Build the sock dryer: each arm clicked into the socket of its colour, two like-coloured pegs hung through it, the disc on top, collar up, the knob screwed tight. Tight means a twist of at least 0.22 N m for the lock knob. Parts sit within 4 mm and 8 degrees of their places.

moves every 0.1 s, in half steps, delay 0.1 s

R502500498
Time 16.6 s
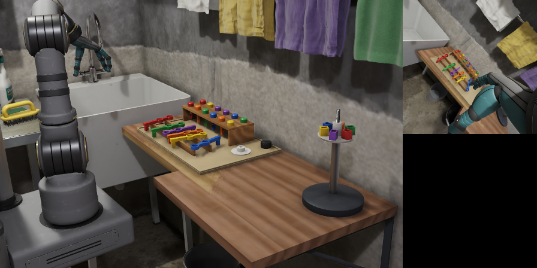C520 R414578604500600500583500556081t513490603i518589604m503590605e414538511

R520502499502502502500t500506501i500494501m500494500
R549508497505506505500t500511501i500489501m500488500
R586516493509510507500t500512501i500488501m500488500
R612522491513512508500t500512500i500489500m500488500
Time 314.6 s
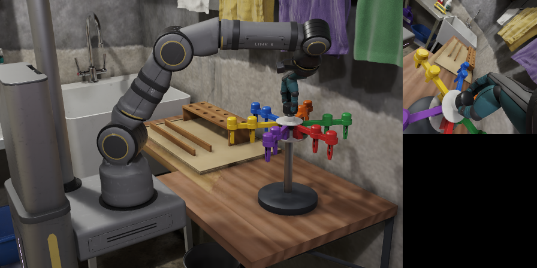C520 R552591539499600500483500599028t512519604i517560605m504560605e483548517

hold
R502500500498544500500
R502500502498588500500
R500500502498620500500
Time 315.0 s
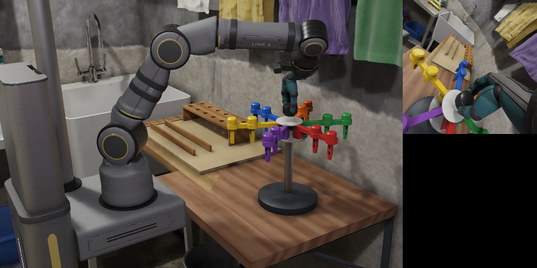C520 R553591539499600500496500600028t512519604i517559605m504559605e481547517

R500502502500628500500
R500502500500628500500t504526491
R500500500498626500500
R502500500498624500500
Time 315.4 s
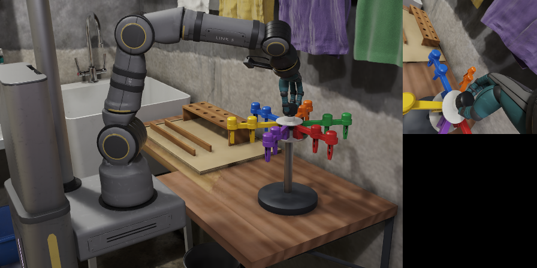C520 R552591539499600500567500574028t510519604i517559605m504559605e462539521

R502500502498620500500
R500500502498618500500
R500502502498616500500
R502502502498618500500
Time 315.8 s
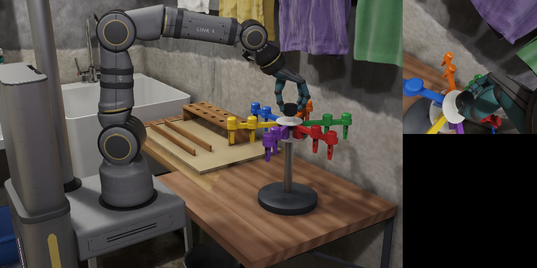C520 R553591539499600500600501509028t511519604i517560605m504560605e450538524

R502500502498622500500
R504500503498628500500
R504500503498630500500
R504500503498630500500
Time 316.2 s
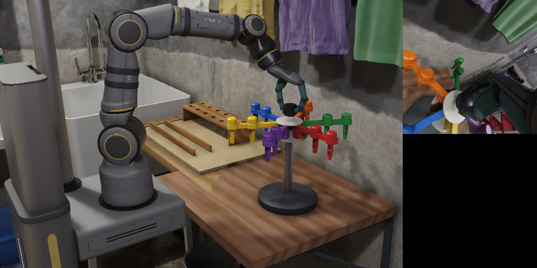C520 R553592539499600501580501439028t511520604i517560605m504560605e455538525

R504500503498630502500t506525491i500483495
R502500502498602502500
R502500502498560502500
hold
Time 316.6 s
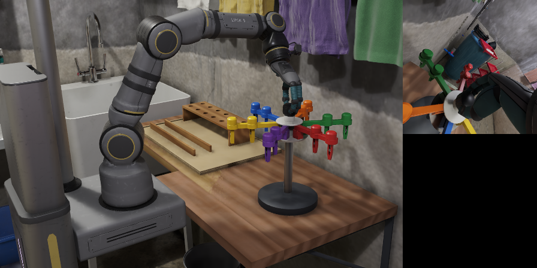C520 R553592539500600500522500402028t511520604i518560605m504560605e473543528

hold
hold
R502500502500498502500t505524493i500484496m500489497
R500500500502488502500t502512498i500492499m500495499
R500500498502472502500t499500500i499500500m501500500
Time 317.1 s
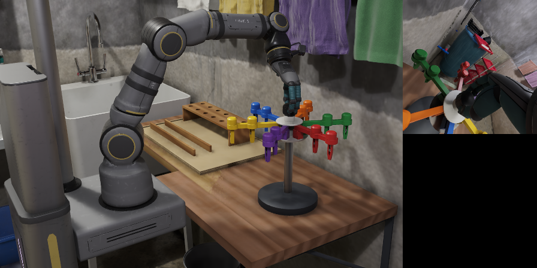C520 R553592539500600499517499401028t512520604i518560605m504560605e476544529

R500500498502436502500t500499500i499501500m500501500
R500500498502402502500t499499500i500501500m500502500
R498500498502378500500t499499500i500502500m500503500
R498498498500370500500t499497500i500503500m500504500
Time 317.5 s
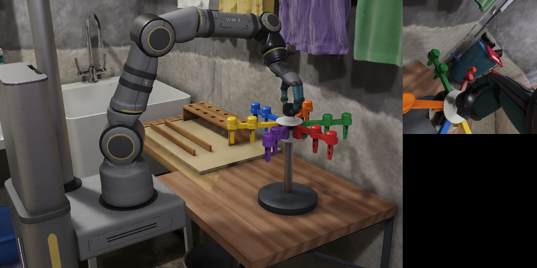C520 R553592539499600500548501412032t513517605i517562605m504561606e467541527

R498498498500370500500t500493499i500505500m500505500
R500498498500372500500t500495500m500503500
R502498498502378498500i500501500
R504496497503382496500
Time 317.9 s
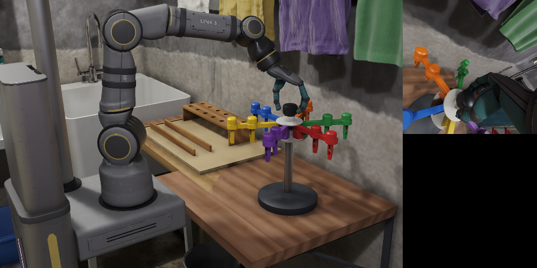C520 R552592539498600500596502472042t512512604i518566605m504566606e451538525

R506496497503380496500t501501500
R504498499502376498500
R504498501502370498500
R504498501502368498500
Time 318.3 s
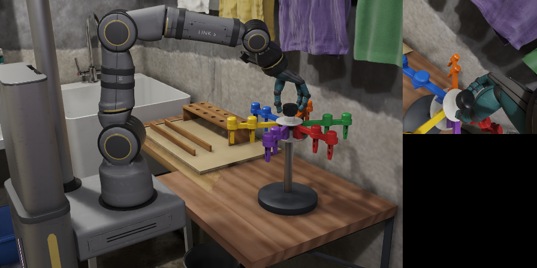C520 R552592539498600500590502543042t513512604i518566605m504566606e453538523

R504498501502366498500
R502500500502366498500
R502500500502394500500
R500502500502438500500
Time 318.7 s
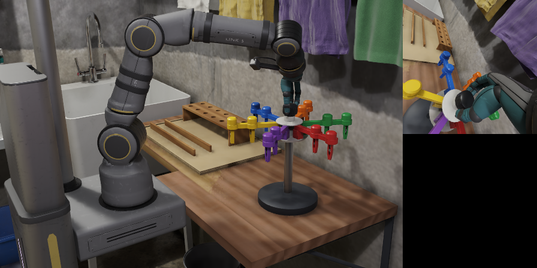C520 R553591539499600499531501595042t513512604i518566605m504566606e470542520

hold
R498500500
hold
Rm500499500
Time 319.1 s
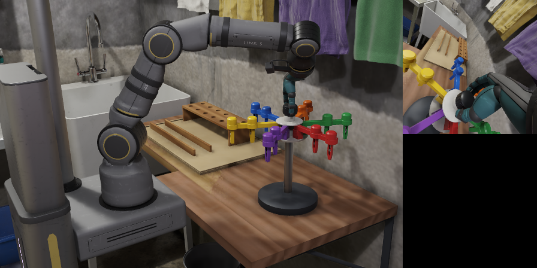C520 R552592539499600500504500600042t513512604i518566605m504566606e477545519

R502500500500504500500t500505500i500495500m500494500
R504500503500508500500
R504500503500514500500t500505500i500495500m500494500
R504500503500522500500t500504500i500495500m500494500
R502500500500550500500t500499500i500495500m500494500
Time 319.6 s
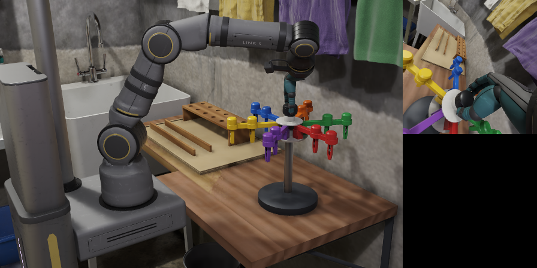C520 R553592539500600500508500600032t513516605i518561605m504560606e476544519

R502498500498586500500i500501500m500494500
R500500498498614500500t501509499i500496499m500498499
R500500498498626500500t502521495i499489497m500496497
R498500498500626500500t503531490i499482494m500492496
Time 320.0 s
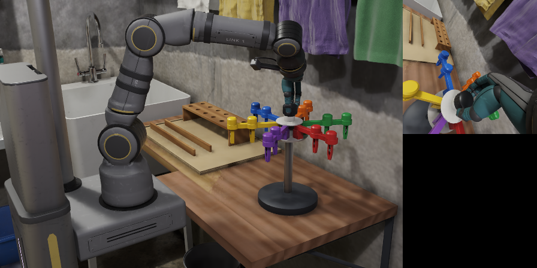C520 R553592539499600499550501586030t512515605i518560605m504557606e465540521

R500498500500624498500i499481494m500490496
R500498502500620498500t504529490i500480494m500489496
R500498502498618498500
R502498502498620500500
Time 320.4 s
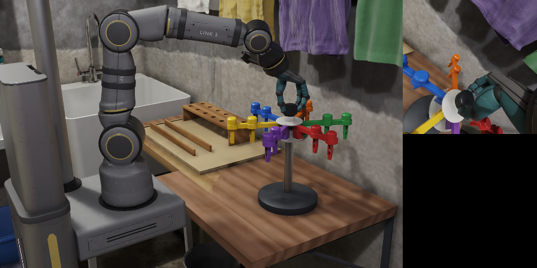C520 R553592539498600500596501528027t511519604i518559605m503557605e451538523

R502498502498624500500t505528490i498480493
R502498502498628498500
R502498502496630497500
R502498502496632497500
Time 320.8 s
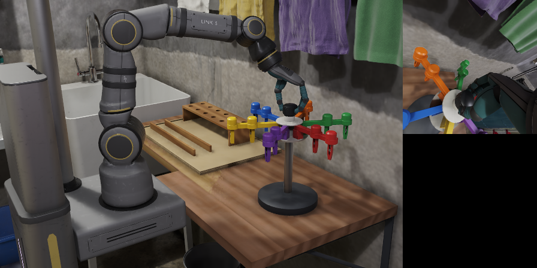C520 R553592539498600501590502456027t511519604i518559605m503557605e454538525

R504498503496632499500
R502498502498618500500t506529489e610538521
R502498502498578500500
R502498500498538500500
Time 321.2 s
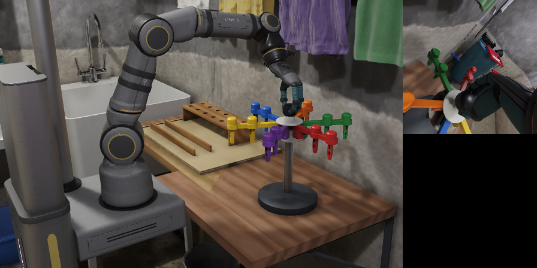C520 R553592539500600501533501405027t510519604i518559605m503557605e471542528

hold
hold
hold
R504498501500488502500t505519495i499487497m501493498
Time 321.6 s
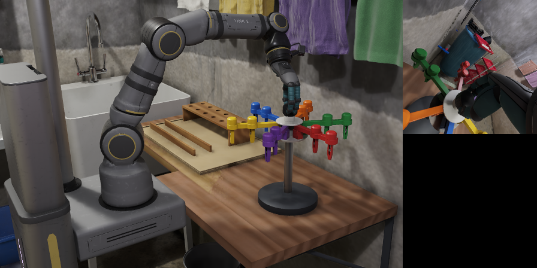C520 R553592539500600500517500401026t511519604i518559605m503557605e476544529

R504498501500472502500t501505499i500497499m500498499
R502498500502436502500t500499500i500501500m500501500
R502498502502402500500t499499500m500501500
R500498502500380500500t500499500i500501500m500502500
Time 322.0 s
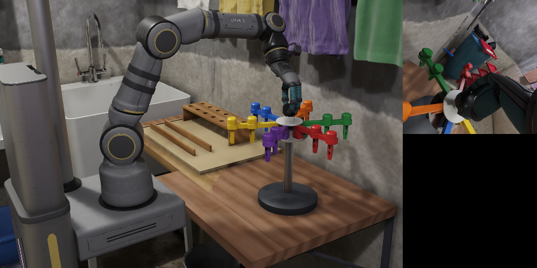C520 R553592539500600500532500405029t511518604i517560605m502558606e472542528

R498498502500372500500t500498500i500502500m500502500
R500498502500372500500t500494500i500507500m500507500
R502498500502374500500t501494500i501508500m501508499
R502498500502378498500t501497500m502507499
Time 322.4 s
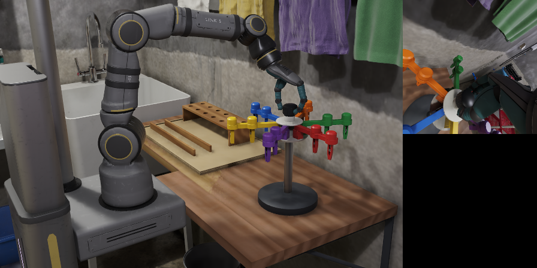C520 R552592539498600500588502453036t511515604i517565606m502562606e454538525

R503498496503380496500i500501500m501502500
R503498496501380496500i500497500m500499500
R504498497500378498500
R504498499502376498500m500499500
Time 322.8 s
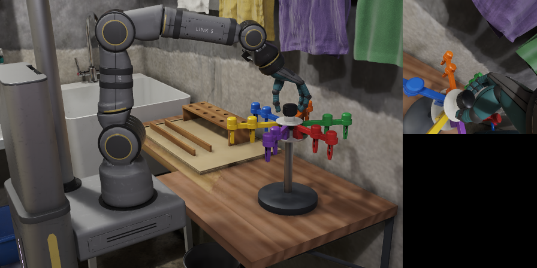C520 R552592539498600500597501524044t512512604i518569606m503568605e450538523

R504498501502372498500
R502498500502370498500
R502500500502368498500
R502500498502370500500
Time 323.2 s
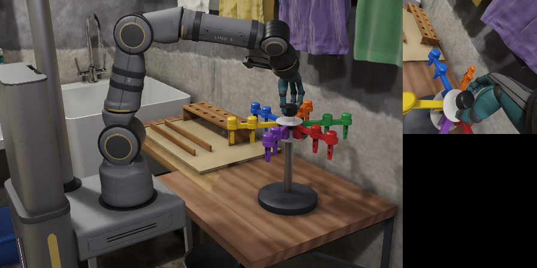C520 R552591539499600499553501585043t512512604i518567606m503567605e464540521

R502500498502370500500
R500500498502398500500
R500502498502440502500
hold
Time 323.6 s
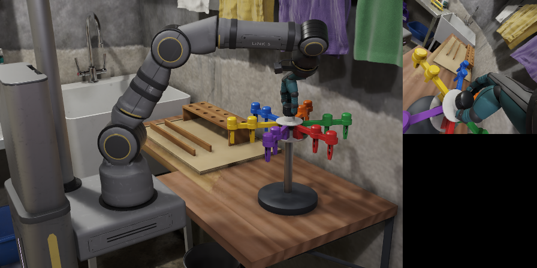C520 R553591539500600500480500598043t512512604i518567606m503567605e483548519

hold
hold
Ri500499500
R501498504500504500500t501505500i500495500m500495500
R503498504500510500500i500495500
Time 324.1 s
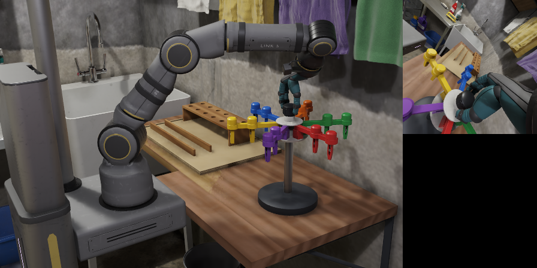C520 R552592538499600500470500595042t512512604i518566606m503567605e486550519

R503498504500518500500t500505500i500494500m500495500
R502500502500532500500t500504500i500494500m500495500
R500500502498564500500t500504500i500494500m500495500
R500500500498596500500t500499500i500500499m500495500
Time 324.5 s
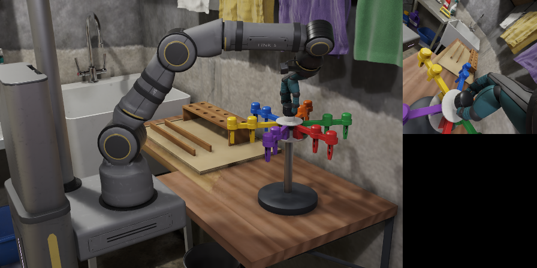C520 R553592539499600500480500598032t513517604i518560606m503561605e484549519

R500498500498618500500m500495500
R500498498500626498500t502506499i499494499m500499499
R500498498500628498500t503519496i499487497m500496498
R498500498500628498500t504529492i499481495m500493497
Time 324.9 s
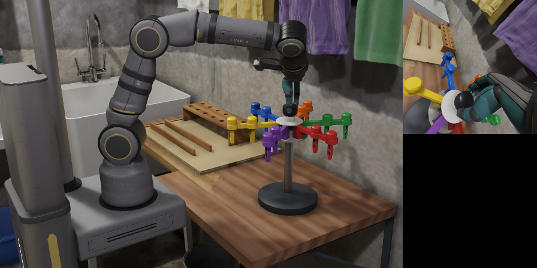C520 R553592539499600499543501590031t511515604i518559605m503557606e467541521

R498498500498624500500t504531489i499479493m500491496
R500498500498620500500t504529490m501490497
R500498502498618500500t505528490i499478492m501490496
R500498502498618498500
